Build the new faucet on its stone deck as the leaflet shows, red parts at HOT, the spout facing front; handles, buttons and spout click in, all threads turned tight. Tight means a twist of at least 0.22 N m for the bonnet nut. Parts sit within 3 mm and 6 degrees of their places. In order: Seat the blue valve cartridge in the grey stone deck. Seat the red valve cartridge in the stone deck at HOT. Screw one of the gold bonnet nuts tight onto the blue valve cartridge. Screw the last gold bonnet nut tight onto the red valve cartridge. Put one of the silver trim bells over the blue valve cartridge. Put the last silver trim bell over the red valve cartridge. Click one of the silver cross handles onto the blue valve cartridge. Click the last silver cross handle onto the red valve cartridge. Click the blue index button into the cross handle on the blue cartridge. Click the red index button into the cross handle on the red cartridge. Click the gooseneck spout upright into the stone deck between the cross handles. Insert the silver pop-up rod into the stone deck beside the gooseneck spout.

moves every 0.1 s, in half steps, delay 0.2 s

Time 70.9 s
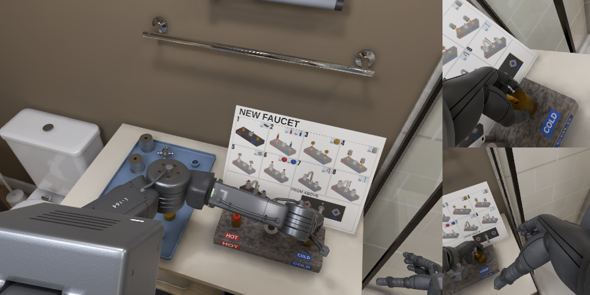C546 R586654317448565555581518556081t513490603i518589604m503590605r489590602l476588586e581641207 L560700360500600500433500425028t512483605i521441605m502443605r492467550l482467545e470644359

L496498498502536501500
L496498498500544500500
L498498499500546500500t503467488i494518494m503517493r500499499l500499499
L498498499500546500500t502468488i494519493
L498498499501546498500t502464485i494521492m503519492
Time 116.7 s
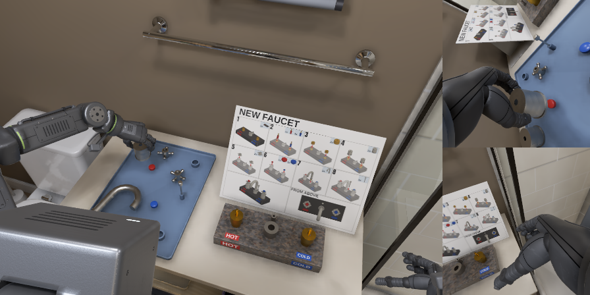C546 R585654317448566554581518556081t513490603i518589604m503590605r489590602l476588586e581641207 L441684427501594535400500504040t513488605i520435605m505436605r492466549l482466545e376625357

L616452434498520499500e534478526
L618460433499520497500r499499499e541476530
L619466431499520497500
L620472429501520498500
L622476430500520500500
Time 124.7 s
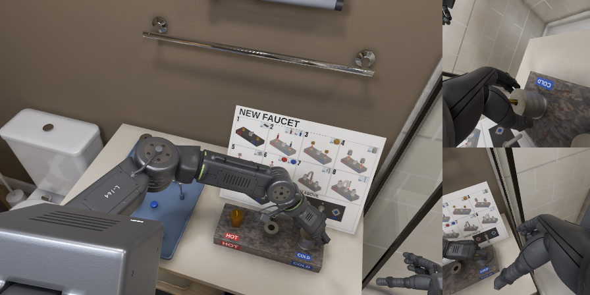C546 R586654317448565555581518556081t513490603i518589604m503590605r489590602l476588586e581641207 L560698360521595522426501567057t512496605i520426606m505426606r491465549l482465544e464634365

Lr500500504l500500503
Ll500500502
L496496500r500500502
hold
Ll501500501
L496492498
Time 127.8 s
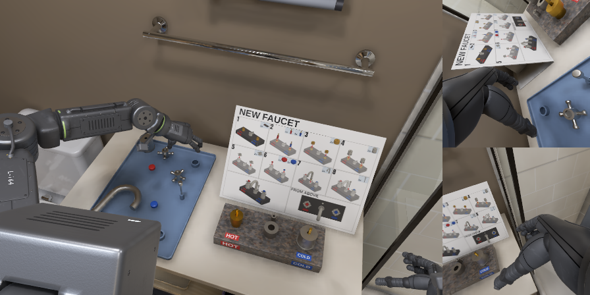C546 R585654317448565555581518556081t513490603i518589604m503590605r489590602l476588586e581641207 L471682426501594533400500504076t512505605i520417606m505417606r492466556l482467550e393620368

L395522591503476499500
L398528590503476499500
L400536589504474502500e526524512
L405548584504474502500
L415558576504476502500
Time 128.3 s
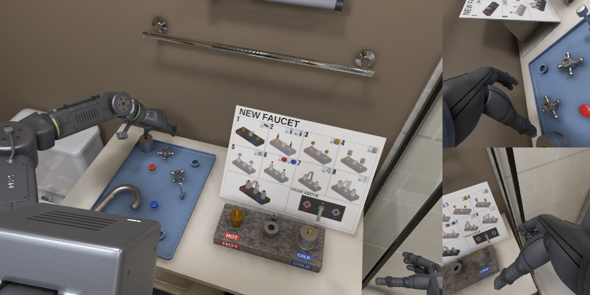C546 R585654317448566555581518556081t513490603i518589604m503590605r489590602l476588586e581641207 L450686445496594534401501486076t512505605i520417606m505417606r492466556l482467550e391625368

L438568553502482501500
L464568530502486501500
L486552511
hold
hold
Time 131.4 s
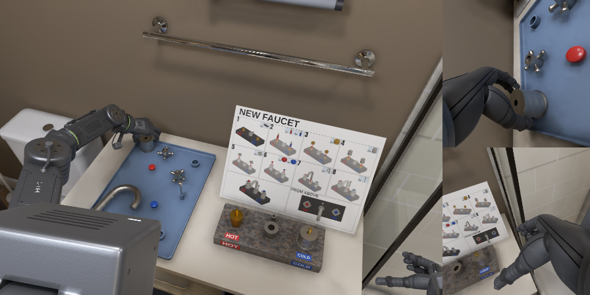C546 R585654317448566555581518556081t513490603i518589604m503590605r489590602l476588586e581641207 L436707458490593535404500472054t513494605i520427605m505428605r492466555l482467550e403640371

Lt500497500i500505500m500505500
Lt500497500i500505500m500505500
Lt500496500i500505500m500505500
Lt500501500i500502500m501500500
Lt500494499i500502499m500502499r500500499
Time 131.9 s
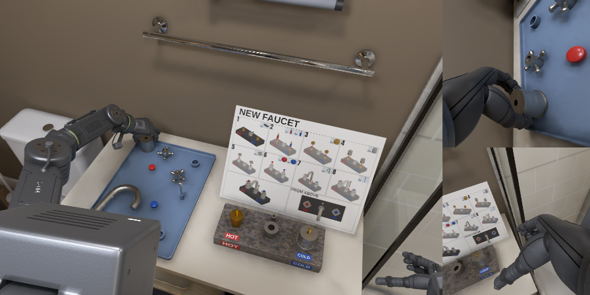C546 R585654317448566555581518556081t513490603i518589604m503590605r489590602l476588586e581641207 L436707458490593535404500472043t513490605i520434605m505435605r492466556l482467550e403640371

Lt501486498i500505499m500505498r500500497l500500498
Lt501480497i499508499m500508498
L500480496501502498500t501483497m500508498l501500498
L501450494500504500500t501482497i499511499m500510498r500500498l501499498
L508416486500510500500i499511498m500511498r500500498e467446496
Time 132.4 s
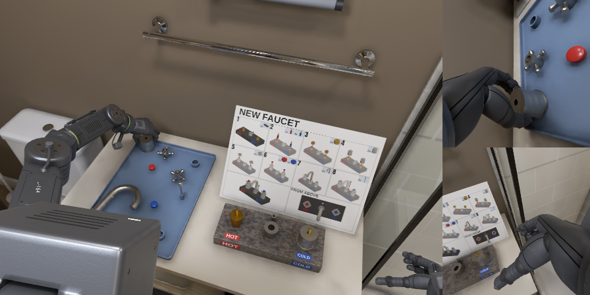C546 R585654317448566555581518556081t513490603i518589604m503590605r489590602l476588586e581641207 L436707458490593535404500472040t513488604i520435605m505436605r492466553l482467548e403640371

L519392473500514500500r500500498l500500498e454432490
L536384455500518500500r500500498l500500498e448428485
L552390438500520500500e446436480
L568402423500520500500m499509497r500500498l500500498e453446477
L576418414500522500500
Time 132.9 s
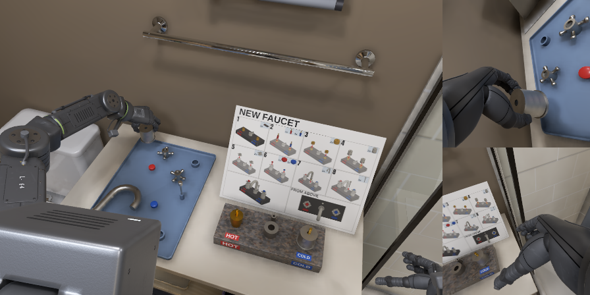C546 R585654317448566554581518556081t513490603i518589604m503590605r489590602l476588586e581641207 L440690454493593536402500479039t513489604i520436605m505437605r492467550l482466545e396630369

L584432406498522499500
L588444402498522499500t501481497r500499499l500499499
L592454399498522499500
L593462397500520500500e497478497
L595470396500522500500e507482503
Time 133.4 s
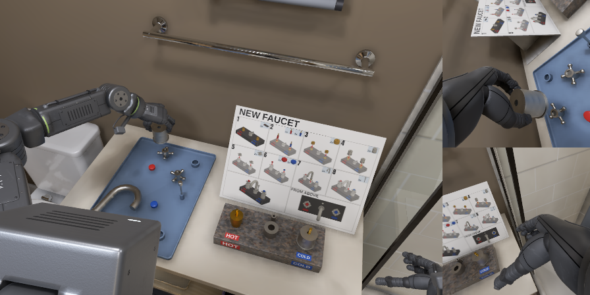C546 R585654317448566554581518556081t513490603i518589604m503590605r489590602l476588586e581641207 L456674436498593536400500494039t513489605i520436605m505437605r492466549l482466544e387621365

L596478394498522499500r499499499e513480506
L597484392498522499500e523484513
L596490394498522499500e530484516
L596492394499520497500e537484519
L596498394499522497500e549480522
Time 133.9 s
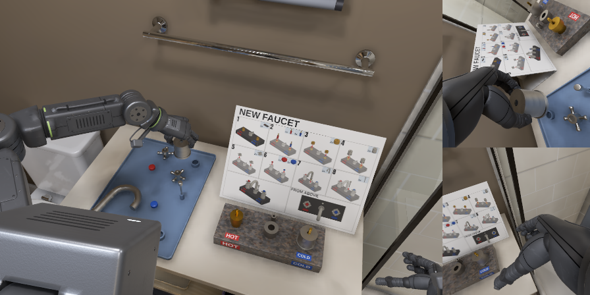C546 R585654317448566554581518556081t513490603i518589604m503590605r489590602l476588586e581641207 L475669415503593536400500509039t513489605i520436605m505437605r491465548l482465543e388617365

L596502394500522500500e553480524
L596508394500522500500e563482526
L596512394500520500500e571488528
L595518396498520499500e578486527
L588530402498520499500
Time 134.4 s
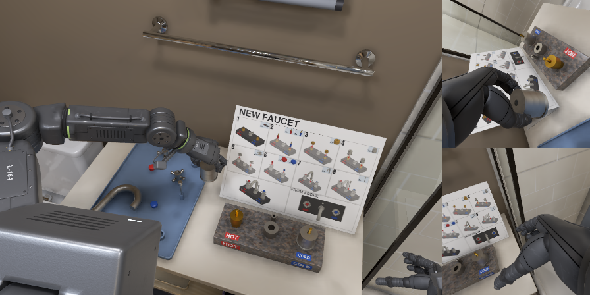C546 R585654317448566555581518556081t513490603i518589604m503590605r489590602l476588586e581641207 L495670393508593536403499524039t513489605i520436605m505437605r491465547l482465543e397613369

L579548413498520499500
L559564432501516498500
L533570460501510498500
L510560483
L498536495
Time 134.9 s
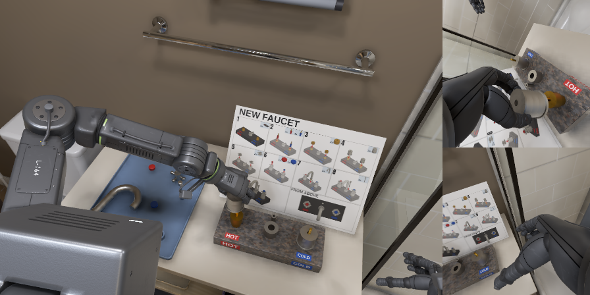C546 R586654317448565555581518556081t513490603i518589604m503590605r489590602l476588586e581641207 L512678375513593534407499536039t513489605i520436605m505437605r491465547l482465543e414613374

L496514498
Lt500481497m501509498r500499499
hold
hold
hold
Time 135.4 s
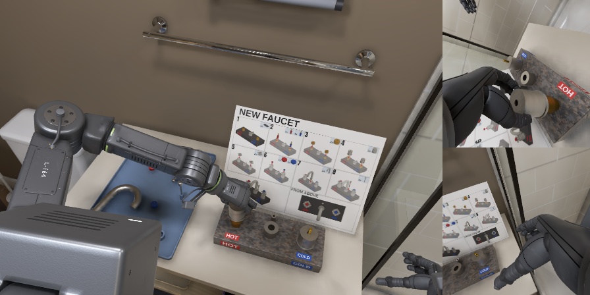C546 R585654317448565555581518556081t513490603i518589604m503590605r489590602l476588586e581641207 L513685374514593534407500537039t513489605i520436605m505437605r491464547l482465543e416617375

hold
L496500500
hold
L496500500
hold
hold
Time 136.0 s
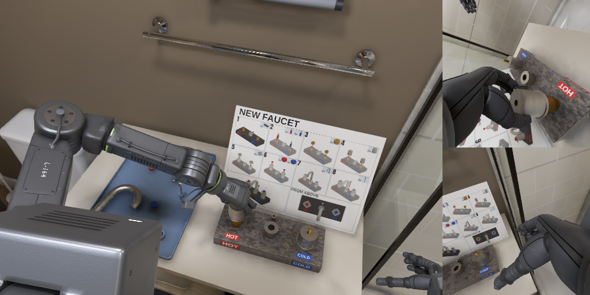C546 R586654317448565555581518556081t513490603i518589604m503590605r489590602l476588586e581641207 L513685374514593534407500537040t512489605i520436605m506437605r491464547l482465543e416617375

hold
L498498499499500497500
L497500501
L497506501
L498510499t502480497m499510497
L499514497
L499514497
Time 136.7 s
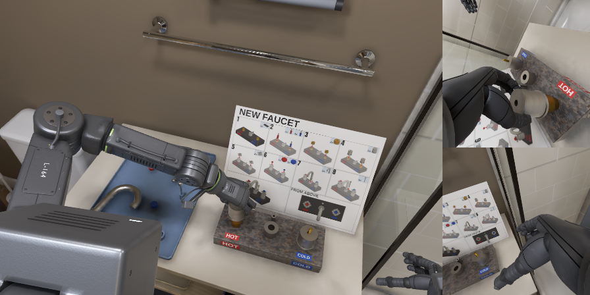C546 R586654317448565555581518556081t513490603i518589604m503590605r489590602l476588586e581641207 L513686374515593533407501537040t512489605i520436605m506437605r491464547l482465543e416618375

L498514499
L498514499
L498514499
L496514498
L496514498
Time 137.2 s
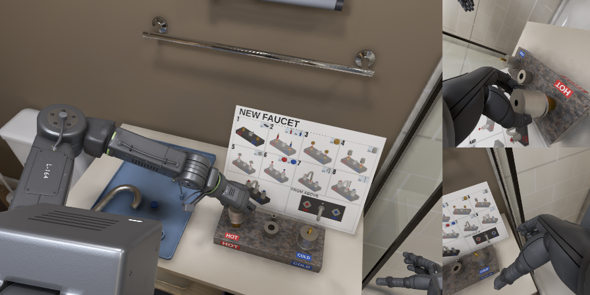C546 R586654317448565555581518556081t513490603i518589604m503590605r489590602l476588586e581641207 L513689374515593533407501537039t513489605i520436605m505437605r491464547l482465543e416620375

L496512498
L498512499
L499512497
L499514497
L499514497
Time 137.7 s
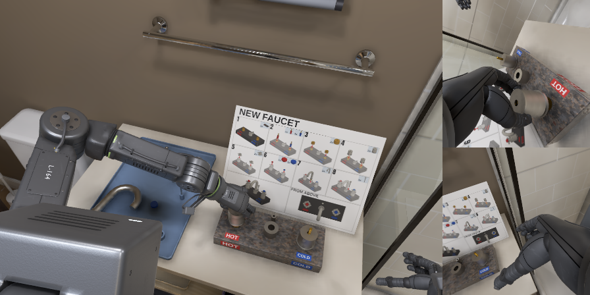C546 R586654317448565555581518556081t513490603i518589604m503590605r489590602l476588586e581641207 L513692374515593533407501537039t513489605i520436605m505437605r491464547l482465543e417622375

L498514499e508502501
L498514499
L496514498
L496514498
L496514498
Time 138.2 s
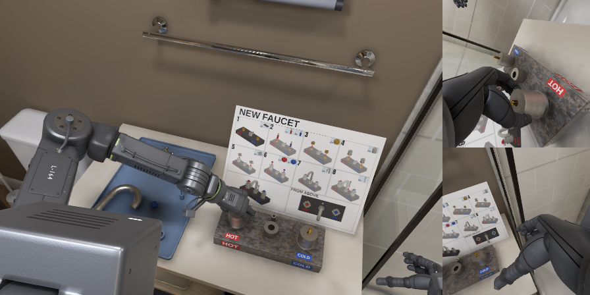C546 R586654317448565555581518556081t513490603i518589604m503590605r489590602l476588586e581641206 L513695374515593533407501537039t513489605i520436605m505437605r491464547l482465543e418623375

L498514499
L499514497
L499512497
hold
L498498499
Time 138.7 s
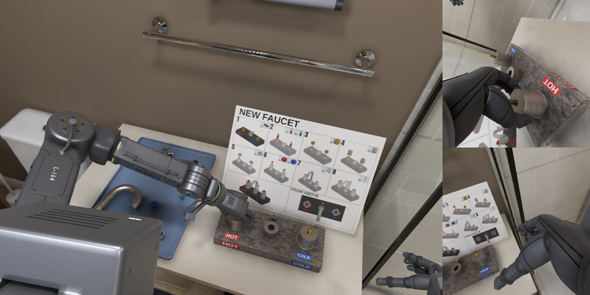C546 R586654317448565555581518556081t513490603i518589604m503590605r489590602l476588586e581641206 L513698374515593533407501537039t513489605i520436605m505437605r491464547l482465543e418625375

L497498501
hold
hold
hold
hold
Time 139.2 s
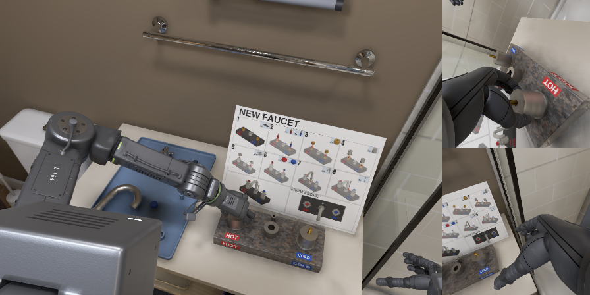C546 R586654317448565555581518556081t513490603i518589604m503590605r489590602l476588586e581641207 L513698374515593533407501537039t512489605i520437605m505437605r491464547l482465543e418625375

Lt502483498i499507499m500508498
Lt501493499i500503499m500503499
L496498498t500501500i500499500m500499500
Lt500501500i500499500m500499500
Lt500502500i500498500m500498500
Lt500502500i500498500m500498500
Lt500504500i500495500m500495500r500500501
Lt500508500i500491500m500490500l500501503
Lt500505500i500492500m500491500r500502505
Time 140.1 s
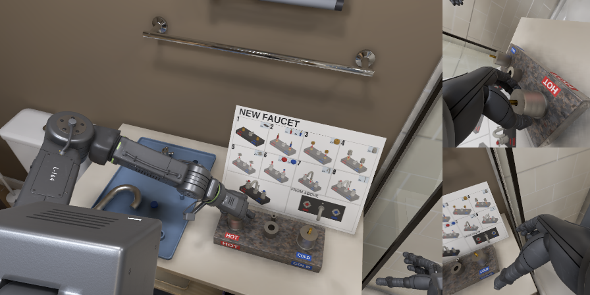C546 R586654317448565555581518556081t513490603i518589604m503590605r489590602l476588586e581641206 L513698374515593533407501537045t512492605i520434605m505435605r491464547l482465543e418625375

Lr500501503l501502503
Li500498500r500502504l501501504
L498498499r500502503
Lr500501503l500500503
L498496499
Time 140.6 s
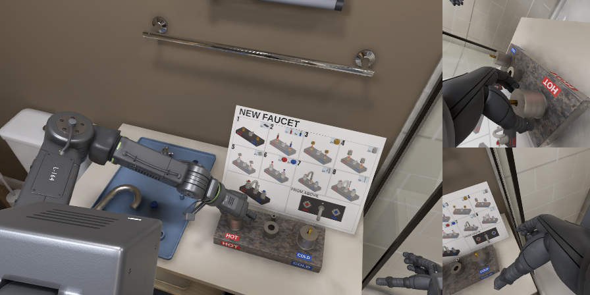C546 R586654317448565555581518556081t513490603i518589604m503590605r489590602l476588586e581641206 L513698374515593533407501537060t512498605i520425605m505425605r492466551l482467547e418625375

L498494499t500499500
L498472499r500499501
L496444500498498499500
L479420517495492498500
L459410538490484498500r500500501
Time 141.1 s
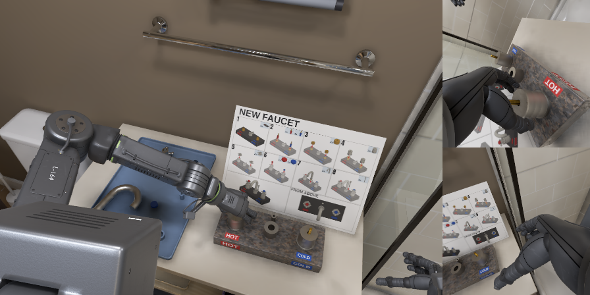C546 R586654317448565555581518556081t513490603i518589604m503590605r489590602l476588586e581641206 L513696374515593533407501537060t512497605i520425605m505425605r492466554l482467550e418624375

L434420562488476497500
L417438581486474498500
L406462591484472497500
L402478596484472497500e426502473
L401492598484472497500
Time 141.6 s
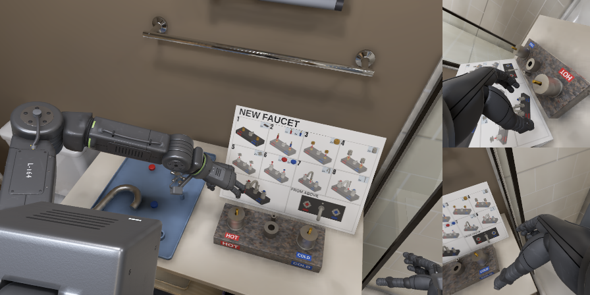C546 R586654317448565555581518556081t513490603i518589604m503590605r489590602l476588586e581641206 L502680385512595528403505525060t512497605i520425605m505425605r492466555l482467550e406616373

L401502598486472496500
L402516596486472496500
L402528594486472498500
L409546590486472498500
L413562586486472498500
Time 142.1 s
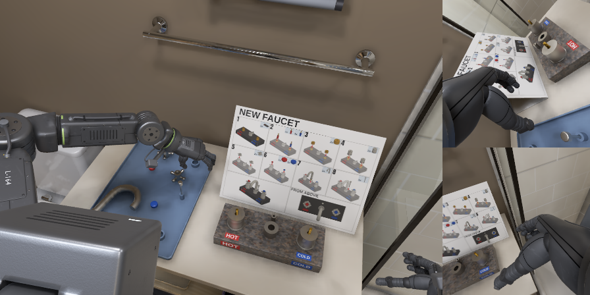C546 R585654317448565555581518556081t513490603i518589604m503590605r489590602l476588586e581641207 L483680405510598519401509504060t512497605i520425605m505425605r492466555l482467550e392619368

L428582573486472496500e504532502
L442598555486474496500
L465598534490478498500
L481588518494484499500
L494560504
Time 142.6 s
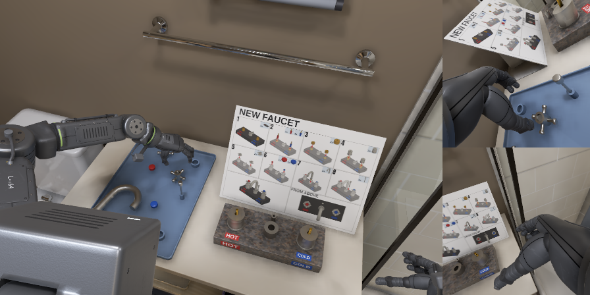C546 R585654317448566555581518556081t513490603i518589604m503590605r489590602l476588586e581641207 L467695421510599510402511484060t512497605i520425605m505425605r492466556l482467550e390626367

hold
hold
L499500497
hold
hold
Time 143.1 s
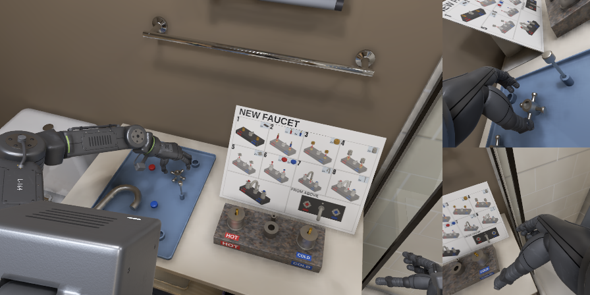C546 R585654317448565555581518556081t513490603i518589604m503590605r489590602l476588586e581641206 L466705422509599508403511479060t512497605i520425605m505425605r492466556l482467550e393632368

L501514498t500496500i500505500m500504500
L503528499t500490500i500511500m500510500
L503536499t500497500i500502500m500501500
L501530498t501491500i500504500m500504499r500500499l500500499
L501522498t500498500i500504500m500504500r500499500l501500500
L499514497t500496500i500505500m500505500r500500501
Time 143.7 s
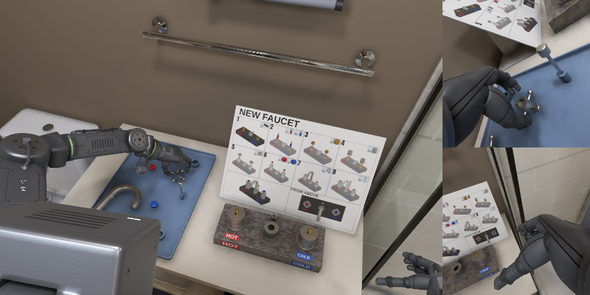C546 R585654317448566555581518556081t513490603i518589604m503590605r489590602l476588586e581641206 L466709423509599508403510479048t512491605i520431605m505430605r492466555l482467550e394634368

Lt500501500i500501500m500502500r500500501l500500501
Lt500492499i500503499m500503499r500500499l500500499
Lt500499500i500501500m500502500r500500499l499500500
Lt500495500i500503500m500503500l500500499
Lt500502500i500500501m500500501r500500501l500500501
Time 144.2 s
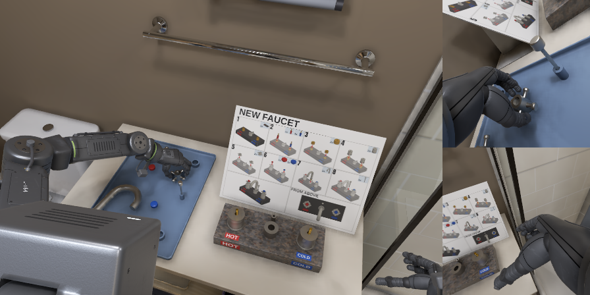C546 R585654317448566555581518556081t513490603i518589604m503590605r489590602l476588586e581641206 L466712423509599509403511479037t513485604i520436605m505435605r492466555l482467550e395636368

Lt500501500
Li500499500
hold
L501500498
hold
hold
L499498497
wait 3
Lt500495500i500505500m500506500
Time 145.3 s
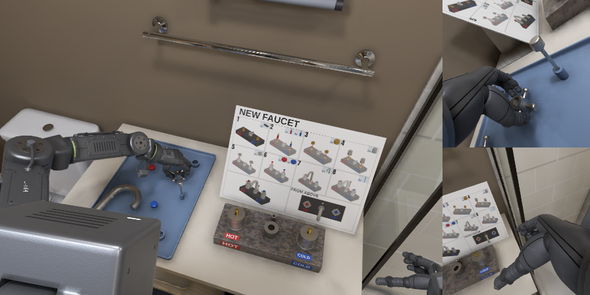C546 R585654317448565555581518556081t513490603i518589604m503590605r489590602l476588586e581641206 L466712422509599509403511479037t513485604i520436605m505436606r492466556l482467550e395636368

hold
Lt500495500i500505500m500506500
Lt500496500i500505500m500506500
Lt500496500i500505500m500506500
Lt500496500i500505500m500506500
Lt500501500i500505500m500501499
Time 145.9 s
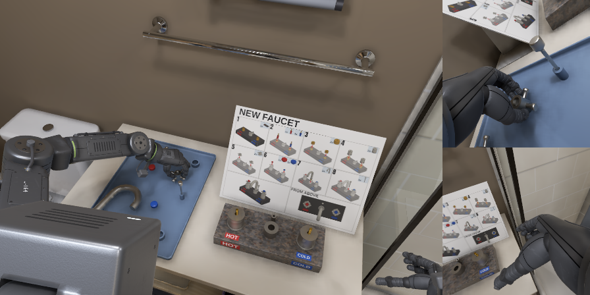C546 R585654317448565555581518556081t513490603i518589604m503590605r489590602l476588586e581641206 L466712422509599509403511479024t513480605i520443605m505444606r492466556l482467550e395636368

Lt500493498i499502499m500503498r500500499l500500499
Lt501485496i499504498m500506497r500500497l501500498
Lt502479494i499506498m500509497
L501484498500498500500t502482495i499507498l501500498
L502454496i499508498m499510496r500500498l501500498e493468501
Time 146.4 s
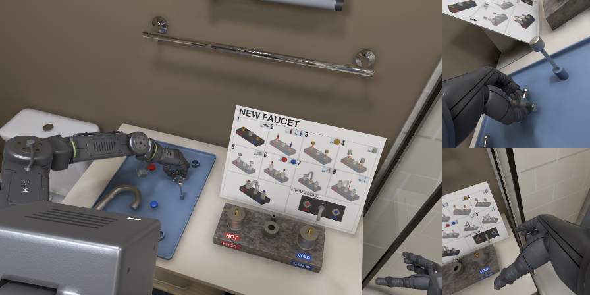C546 R585654317448566555581518556081t513490603i518589604m503590605r489590602l476588586e581641206 L466712422509599509403511479019t513478604i519446605m505446605r492466554l482467549e395636368

L510420493500496500500m499512495r500500498
L521392483500494500500t500491498i500505499m499509496r500500498l500500498
L539382472500492500500t500490497i500506498r500500498l500500498
L558384460500492500500t500487496m499510495r500500498
L573398450500492500500t501485496i500507498r500500498l500500498e515438507
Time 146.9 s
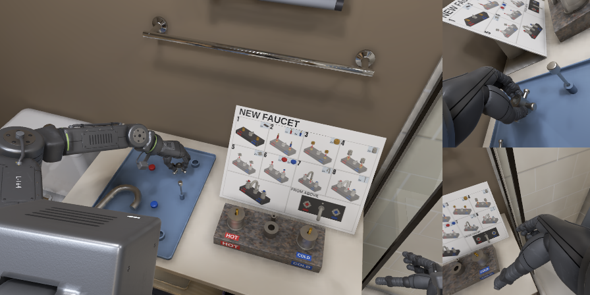C546 R585654317448565555581518556081t513490603i518589604m503590605r489590602l476588586e581641206 L469699421509599509403510476018t513476604i519446605m505446606r492466551l483467546e393629368

L587412443500492500500t501484495m500510495r500500498e526442510
L597426436500492500500m500510496r500499498l500499498e539456516
L603436432498492499500e549462518
L607448428498492499500e565460521
L610456427499492497500
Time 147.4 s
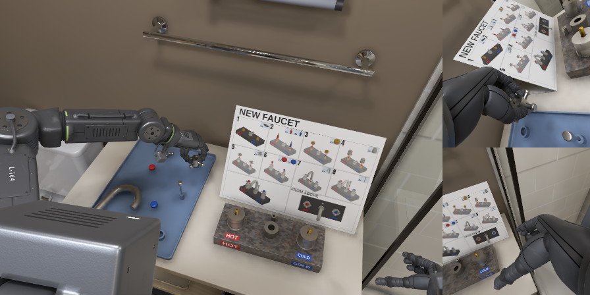C546 R585654317448565554581518556081t513490603i518589604m503590605r489590602l476588586e581641206 L485680410508599510405510471017t513476604i520447605m505446605r492466548l482466544e395616369

L611466425501492498500r499499499l500499500
L613472424500492500500
L613478424498492499500
L616484423498492499500e608486514
L613490424499492497500e615490508
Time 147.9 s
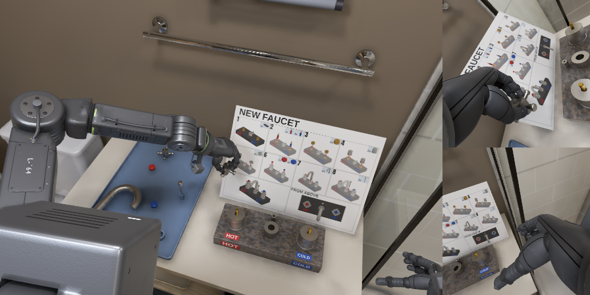C546 R585654317448566555581518556081t513490603i518589604m503590605r489590602l476588586e581641206 L508672395507599510407510466016t513476604i520447605m505446606r491465547l482465543e410609373

L614494422501492498500e617496503
L613498424501492498500e621500495
L613502424501492498500e624506488
L613508424501492498500e625510480
L613514424501492498500e627516472
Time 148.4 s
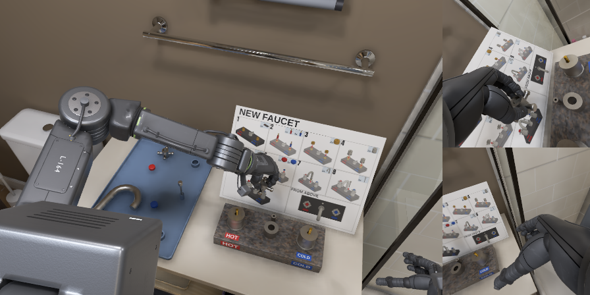C546 R586654317448566555581518556081t513490603i518589604m503590605r489590602l476588586e581641206 L532671379506599510409510460016t513476604i520447605m505446606r491465547l482465543e433607374

L610520427501492498500e621522465
L607528430499492497500e618526457
L586538440e600534459
L558548458500496500500
L530546478
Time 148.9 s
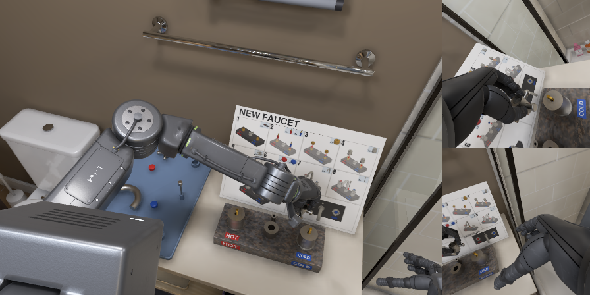C546 R586654317448565555581518556081t513490603i518589604m503590605r489590602l476588586e581641206 L555675364506599510411510455016t513476604i520447605m505446606r491465547l482465543e459610368

hold
hold
hold
L496500498501500498500
hold
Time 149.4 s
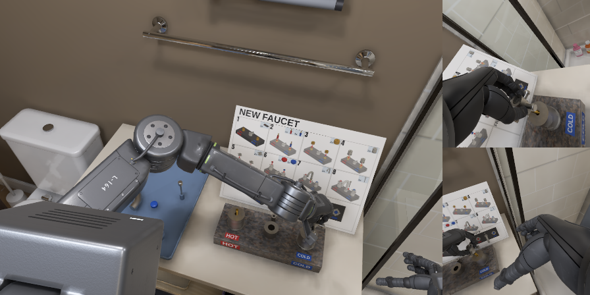C546 R586654317448565555581518556081t513490603i518589604m503590605r489590602l476588586e581641206 L561682360506599510412510454016t513476604i520447605m505446606r491465547l482465543e468616363

hold
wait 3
L496496500
L495498502
hold
L496498500
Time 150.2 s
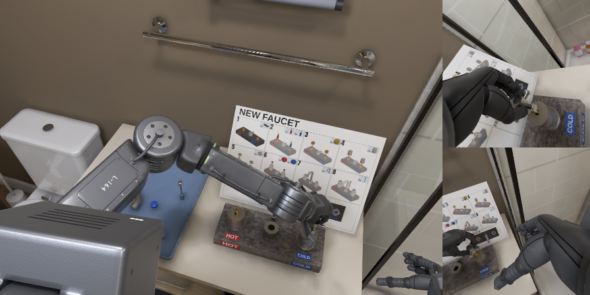C546 R586654317448565555581518556081t513490603i518589604m503590605r489590602l476588586e581641206 L561682360506599511412511454016t513476604i520447605m505446606r491465547l482465543e468616363

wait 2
L496498500498500495500
L492498499495500482500
L490498498491502472500
L486498496490502465500
L488500497492502470500
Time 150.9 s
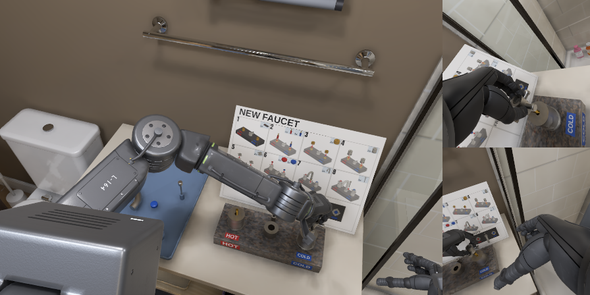C546 R586654317448565555581518556081t513490603i518589604m503590605r489590602l476588586e581641206 L561682360509599510412513453016t513476604i520447605m505446606r491465547l482465543e466617364

L492504499
L496510498
L498512499499500497500
L498514499
L496514498
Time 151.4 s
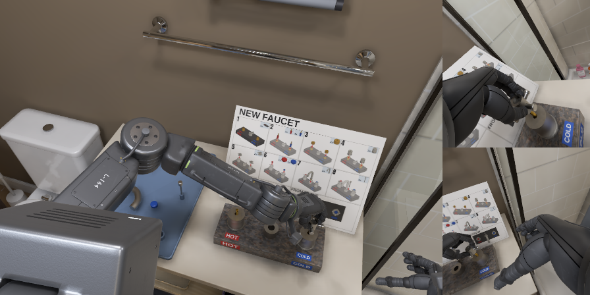C546 R586654317448565555581518556081t513490603i518589604m503590605r489590602l476588586e581641206 L560683360526596504415525453016t513476604i520447605m505446606r491465547l482465543e459623368

L496512500
L496512498
L496512498e508504497
L496514498
L496514500
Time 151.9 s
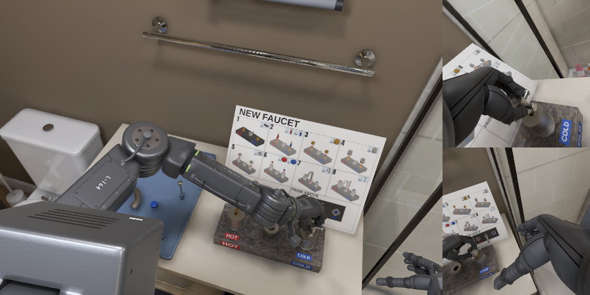C546 R586654317448565555581518556081t513490603i518589604m503590605r489590602l476588586e581641206 L560686360527596504415525453016t513476604i520447605m505446606r491465547l482465543e459626368

L496512500
L496512498
L496512498
L498510499
L496498498
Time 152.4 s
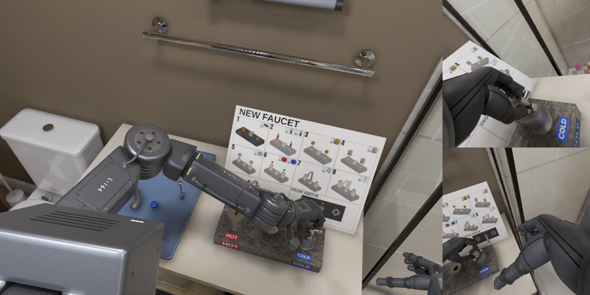C546 R586654317448565555581518556081t513490603i518589604m503590605r489590602l476588586e581641207 L560689360527596504415525453016t513476604i520447605m505446606r491465547l482465543e460627368

Lm499511495r500499499
L497498501
hold
hold
hold
